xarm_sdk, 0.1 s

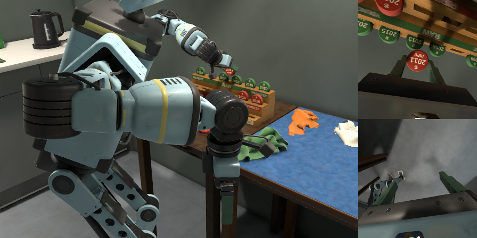R 335 -507 957, 0 0 -100, 0 -100 0, 110. L 464 439 958, 56 61 -56, -76 65 -4, 53. Base. Camera 262 -1139 1442, -2 91 -42, 100 1 -4
right.set_servo_cartesian([335.4, -506.9, 956.7, 180.0, 0.0, 0.0])
right.set_gripper_position(850)
left.set_servo_cartesian([463.7, 439.5, 957.7, -175.6, 55.5, -127.1])
left.set_gripper_position(408)
base.move(0.0, 0.0, 0.0)

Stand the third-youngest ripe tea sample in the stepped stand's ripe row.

right.set_servo_cartesian([335.6, -506.9, 956.7, 180.0, 0.0, 0.0])
left.set_servo_cartesian([456.2, 414.8, 920.5, -178.8, 66.8, -132.2])
left.set_gripper_position(328)
base.move(-0.1, 0.1, 0.0)
